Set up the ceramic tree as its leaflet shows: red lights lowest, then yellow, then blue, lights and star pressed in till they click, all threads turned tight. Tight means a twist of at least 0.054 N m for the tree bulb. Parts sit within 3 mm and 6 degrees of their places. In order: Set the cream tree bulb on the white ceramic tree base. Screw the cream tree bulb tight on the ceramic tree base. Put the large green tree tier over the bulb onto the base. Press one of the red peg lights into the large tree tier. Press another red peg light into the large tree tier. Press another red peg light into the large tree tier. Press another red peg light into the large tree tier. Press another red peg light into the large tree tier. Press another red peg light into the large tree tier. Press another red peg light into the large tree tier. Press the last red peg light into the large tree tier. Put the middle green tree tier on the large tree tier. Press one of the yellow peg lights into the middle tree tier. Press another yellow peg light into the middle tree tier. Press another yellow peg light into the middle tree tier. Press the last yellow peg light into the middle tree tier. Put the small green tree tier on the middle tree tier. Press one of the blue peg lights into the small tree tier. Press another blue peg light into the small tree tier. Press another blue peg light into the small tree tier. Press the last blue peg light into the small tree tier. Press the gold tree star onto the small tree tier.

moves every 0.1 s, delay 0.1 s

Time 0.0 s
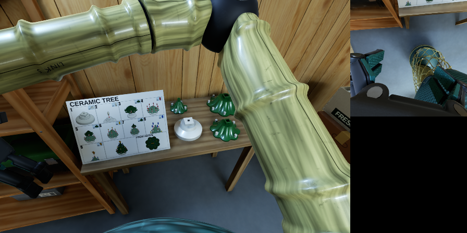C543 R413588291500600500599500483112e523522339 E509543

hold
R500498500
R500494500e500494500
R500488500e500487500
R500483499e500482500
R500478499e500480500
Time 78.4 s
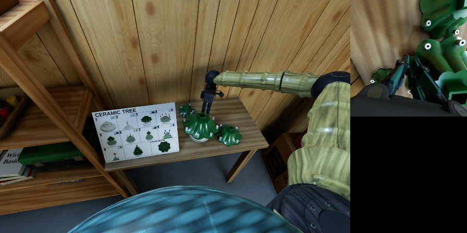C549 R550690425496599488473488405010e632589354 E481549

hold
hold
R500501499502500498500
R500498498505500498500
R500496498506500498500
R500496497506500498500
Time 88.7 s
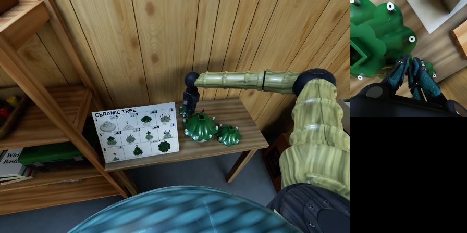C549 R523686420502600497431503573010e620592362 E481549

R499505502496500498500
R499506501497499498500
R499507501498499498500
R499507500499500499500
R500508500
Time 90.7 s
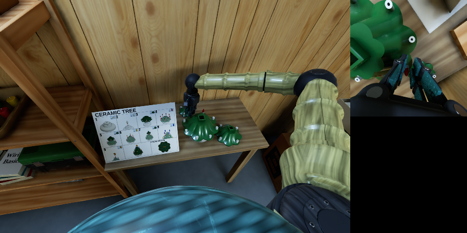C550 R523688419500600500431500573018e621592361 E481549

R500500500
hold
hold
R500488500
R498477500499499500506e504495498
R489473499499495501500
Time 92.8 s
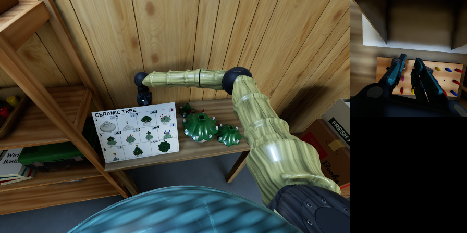C550 R452691416500598479400500501024e558603381 E481549

R469508497499491501500
R480505498499494501500
R491502499500497500500
hold
hold
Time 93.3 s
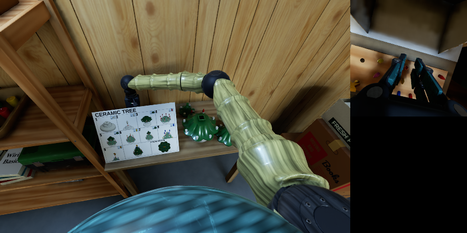C550 R438695414504597476401500485024e541606381 E481549

R500499500
hold
hold
R500510500
R501519500
R500520500
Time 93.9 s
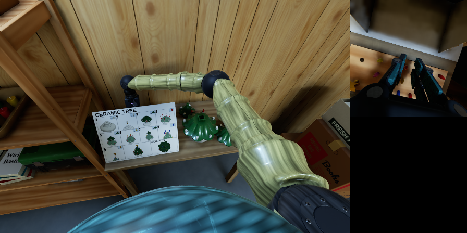C549 R438696415504597476401500485024e541606381 E481549

R500516500
R500509499
hold
hold
R500500500500500500476
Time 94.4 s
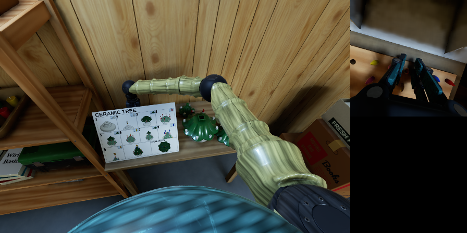C550 R438703415504597476401500485024e539610380 E481549

hold
hold
hold
hold
hold
R500489500
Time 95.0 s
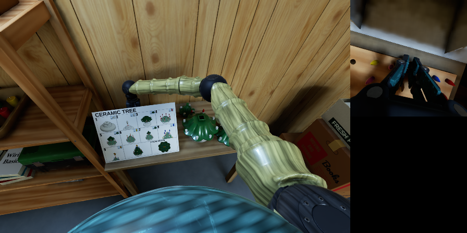C550 R438703415504597476401500485011e539610380 E481549

R501478500e508492502
R505467500500503500500
R512464500500507500500
R525466501500511500500
R537473501499515500500
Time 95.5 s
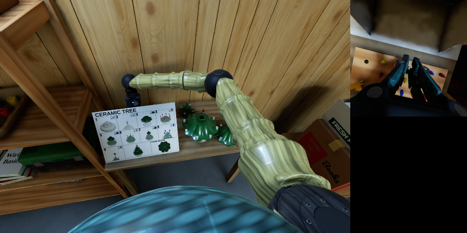C550 R441691415502597477401500490011e546604382 E481549

R545480502499516500500
R548484503499517500500
R548488504499517500500e553495493
R549491504499516500500e551497491
R550494504499516500500e550495489
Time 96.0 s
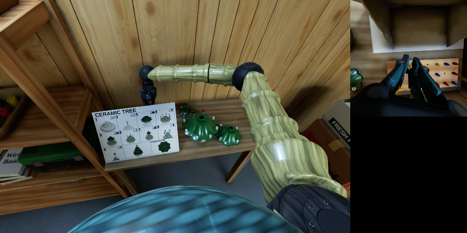C550 R464680416495597477402499520011e573597380 E481549

R549495503499517500500e548496487
R549496502499517499500
R548497499499516499500
R547497493500516500500
R545496486500516500500
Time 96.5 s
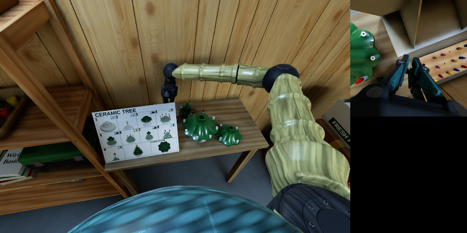C550 R491677417488597479413500549011e600594372 E481549

R539495479499515500500e545497476
R530496477499513500500e539498477
R521498480499510500500e527497483
R513499486499506499500e517497489
R506500492500503499500e507500495
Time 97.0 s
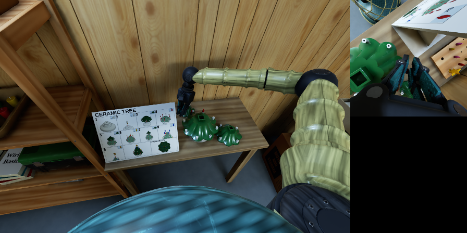C549 R510675407482597483429499570011e623592360 E481549

hold
hold
hold
R499504501
R500508501500501500500
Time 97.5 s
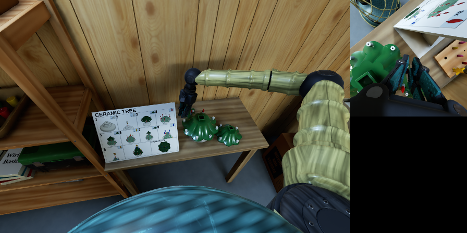C550 R512675405483597484431500572011e625592359 E481549

R500512501
R499513501
R499513500
R500512500
R500510499
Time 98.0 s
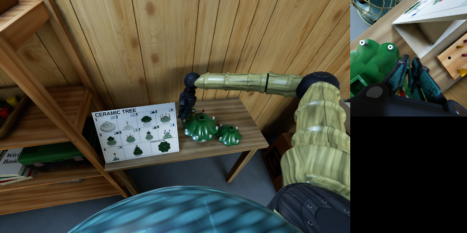C550 R512682405483597483431500573011e623594360 E481549

R500507499
R498505500499500498500
R497505501499500496500
R496506501499500495500
R497505500498500495500
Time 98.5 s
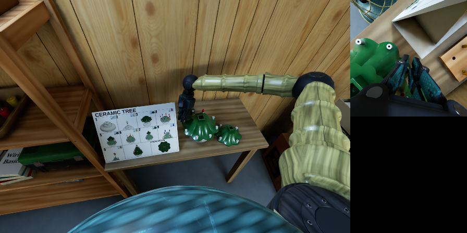C549 R511686406487598482432504573011e621595361 E481549

R497506500499500496500
R497507501499500496500
R498507500
R499507500
R500508500500500500500
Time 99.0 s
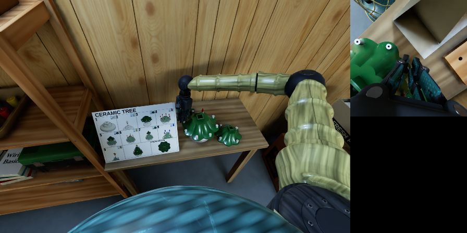C549 R511688406494598480432510573011e616595365 E481549

R500509500
R499506500
hold
hold
R500501500500500503500e505506496
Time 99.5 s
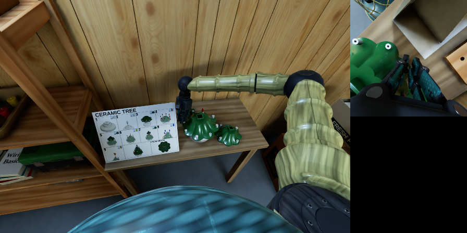C549 R511689406494598480432511573011e615595365 E481549

R501497500501500505500
R502495499502500507500
R502495499503499507500
R501497499502500505500
R501498499501500504510
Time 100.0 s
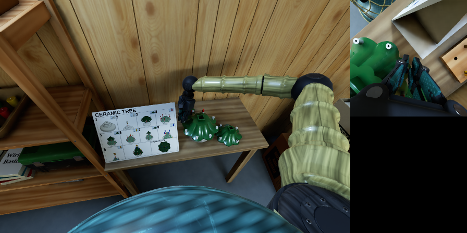C549 R512687406485597483431502573011e621596361 E481549

R500499499500500502507
hold
hold
hold
hold
R500489500
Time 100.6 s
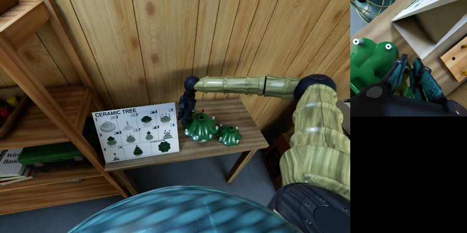C550 R512687405483597483431500573018e623596360 E481549

R498479501500499501506
R490475506499495502500
R480479512497491502500
R467491518497489502500
R457503520497487502500e456510524
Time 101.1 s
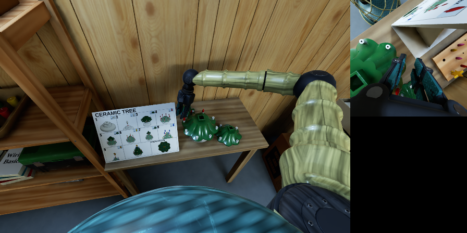C549 R508678408482596480427500568024e620593362 E481549

R453509515497486502500e450515524
R451510510498487502500
R450509504499488501500
R450509500500488500500
R450509498500488500500
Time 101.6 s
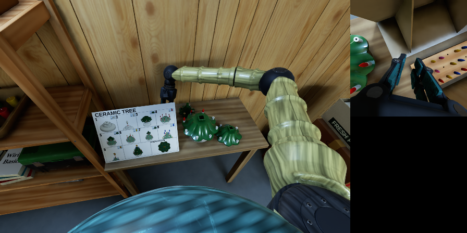C550 R483681415484594471412500548024e593599375 E481549

R450509497500487500500e449510511
R450508496500487501500e448511509
R450508495500488501500e447509507
R450508495501488500500e447507504
R450509495501488500500
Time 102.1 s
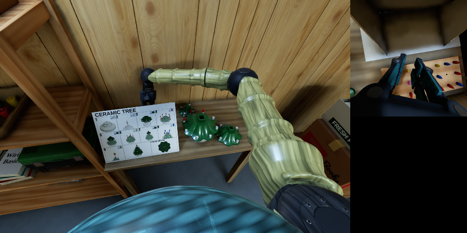C550 R455686414491594466403500525024e564603381 E481549

R450508495501488500500
R450508495501488500500
R451508495501488500500
R451509494501488501500
R454508495501489500500
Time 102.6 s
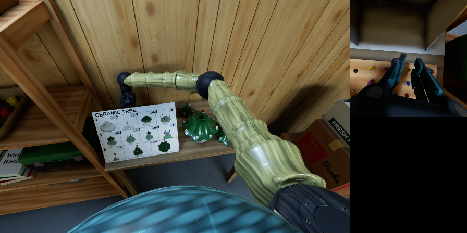C550 R428691412500594465400500502024e532607380 E481549

R460507496501490500500
R470505497501492500500
R481503498500495500500
R491501500
R498500500501499501500
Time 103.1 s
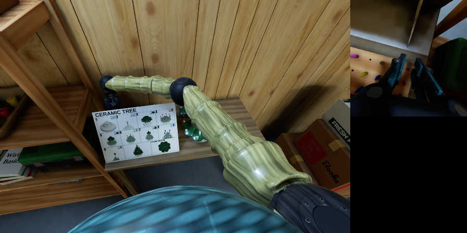C549 R409694410506594465401501485024e507609373 E481549

R501500500
hold
R500502500
R499510500
R499517500
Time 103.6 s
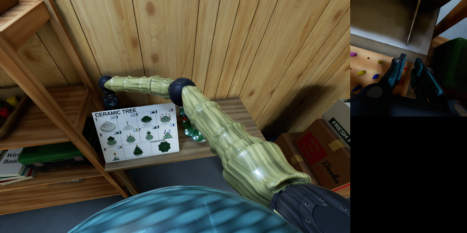C549 R408694410505594466401500484024e507609373 E481549

R500519500
R500516500
R500509499
R500502500
hold
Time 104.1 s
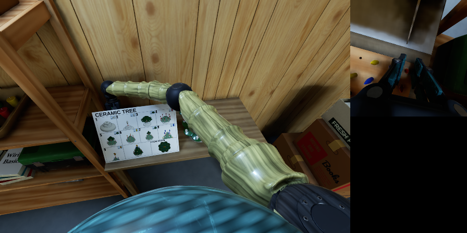C550 R408703410505594466401500484024e504613371 E481549

R500500500500500500476
hold
hold
hold
hold
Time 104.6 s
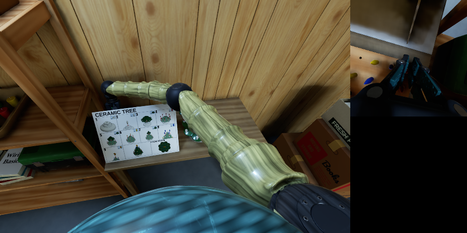C550 R408703410505594466401500484011e504614371 E481549

hold
R500488500
R501476500500501500500
R507467500500505500500
R516466500500509500500e534487515
R528469503499513500500e548488516
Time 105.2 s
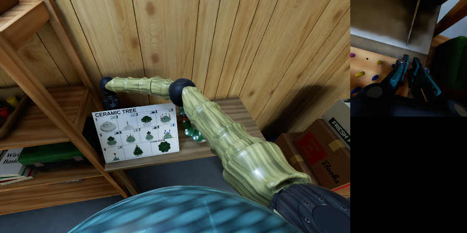C549 R410694410504594467401500487011e509609374 E481549

R539476504499517500500
R546481505499518500500
R549484504498518500500
R550487504498519500500
R550488504499518500500
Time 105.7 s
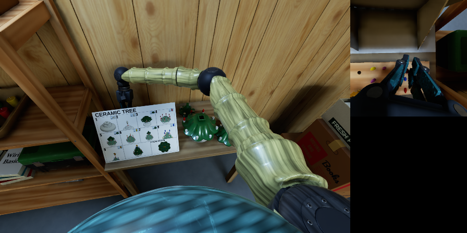C550 R430681412494594467402500517011e540602382 E481549

R550488504499518500500e560495499
R551488504499518500500e562494495
R551488505499518500500e558494493
R550488505499518500500e556494490
R550489504499518499500
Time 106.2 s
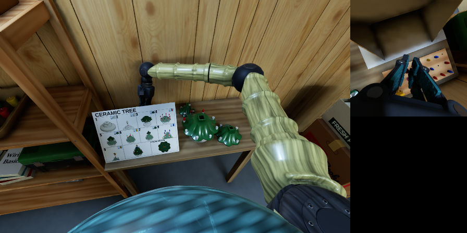C550 R457674414482594471413499550011e574598380 E481549

R550490503499518499500
R550490501499518500500
R549491499499518500500
R548493495500518500500e551495477
R545495489500517500500e550497474
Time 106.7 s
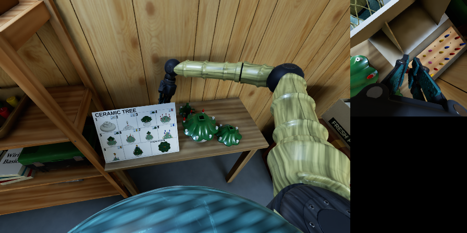C550 R485669415474594478436500577011e604593371 E481549

R540500481499517500500
R535504474499518500500
R530509469500518500500
R526510466500517500500
R520511465499516500500e530501475
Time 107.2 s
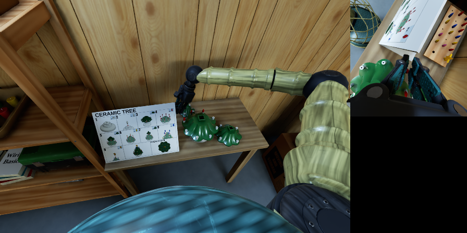C550 R506670404468594489466499594011e629591356 E481549

R514510467499515500500e523503479
R509507474499511499500e516503485
R505504482499507500500e510502490
R502503491e505501495
Re501500499
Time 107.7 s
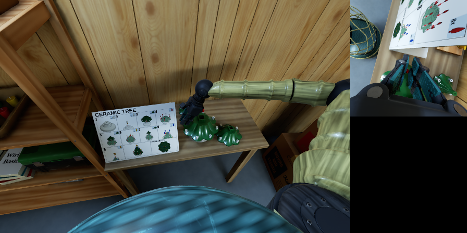C550 R514674388466594496489500599011e641591346 E481549

hold
hold
R499504499501500499500
R500508499
R499512500
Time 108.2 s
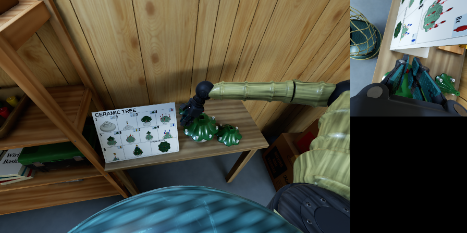C549 R514675388466594496489500599011e641591346 E481549

R499514500
R499514500
R500512500
R500509499
R500507499
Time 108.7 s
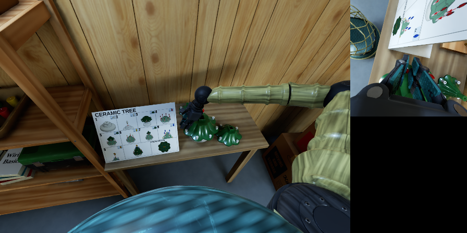C550 R514682388466594496489500599011e639593346 E481549

R499506499501500498500
R497505499502500496500
R497505498503500495500
R497505498503500495500
R497506498502500496500
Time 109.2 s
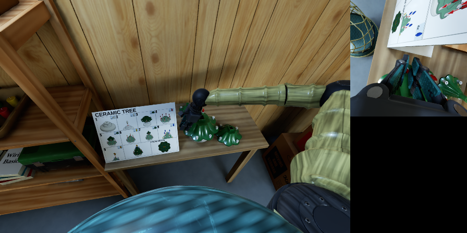C549 R513685388471596499489498599011e637594348 E481549

R497507499502500497500
R498508499501500498500
R499508499
R500508499500500500500
R500509500
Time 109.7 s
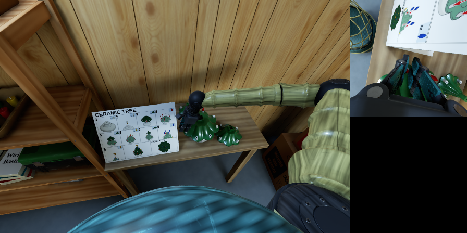C549 R512688387477597502489495599011e634595351 E481549

hold
hold
hold
R500501500499500502500
R501497500498500504500
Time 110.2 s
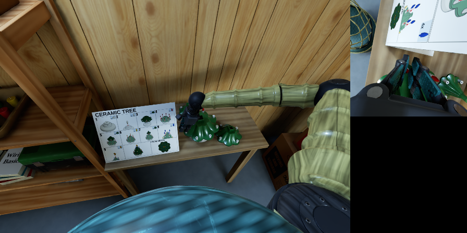C549 R512689387477597502489495599011e634595351 E481549

R501495501497500506500
R502495501496500506500
R501497500497500505500
R501498500498500503510
R500499500499500502506
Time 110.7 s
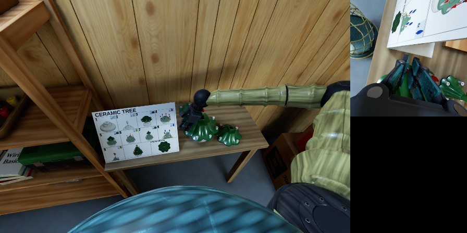C549 R513686388467594497490499599011e638594348 E481549

hold
hold
hold
hold
R500488500
R499477501500499500507e503494498
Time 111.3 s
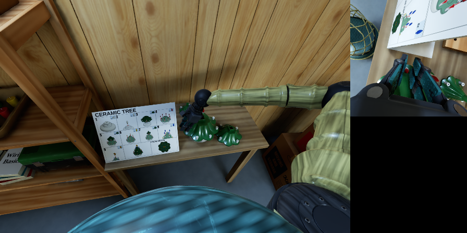C550 R514686388466594497490500599017e639594347 E481549

R497472508500494500500e499493502
R495475517500489499500e493494508
R491485529500485499500e482497517
R486497537500482500500e473503523
R481505539500481500500e466507527
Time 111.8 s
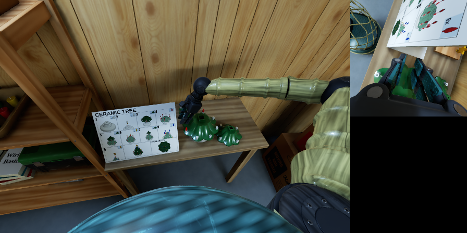C549 R512674395467594492475499597024e636591350 E481549

R477509538500482499500e460509529
R472511533501482499500
R466512528502482498500
R459513519503483497500
R454511511504483497500
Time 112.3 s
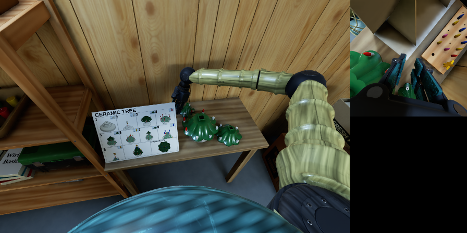C550 R498679415473594481443500582024e613596366 E481549

R451510505504482497500
R449509503505483496500e445505520
R449509502505483496500e444506517
R449509500505483497500e445505514
R449508500506483498500e447502511
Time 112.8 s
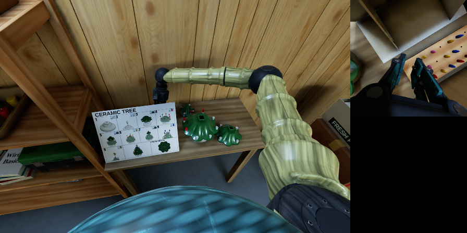C550 R472685419486597480419500558024e583599378 E481549

R449508499506483498500e445503509
R449508500506483498500e445503506
R449508500506483498500e445503503
R450507500507483499500e447502501
R450508499507482499500e448503498
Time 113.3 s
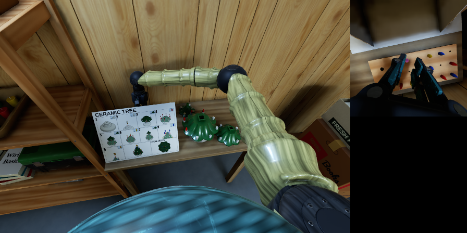C550 R444690419496599486404500529024e553601382 E481549

R450508500507483499500
R450508500506483500500
R452508500506484501500
R458507500506486501500
R469505500505489501500
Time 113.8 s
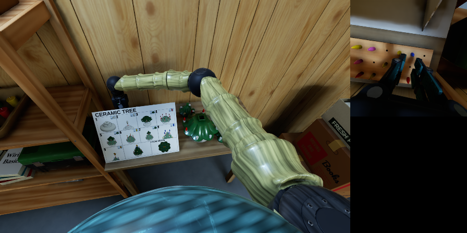C550 R417694420500600496400500497024e524603379 E481549

R479504501503493501500
R490502501
R497500500501499500500
hold
hold
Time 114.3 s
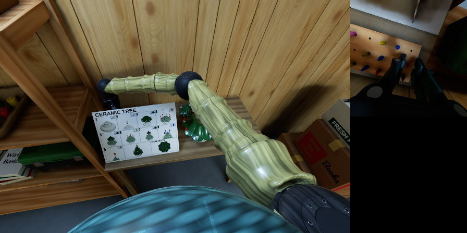C550 R407696420500600500401500485024e513604377 E481549

hold
hold
hold
R501500500
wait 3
R499509499
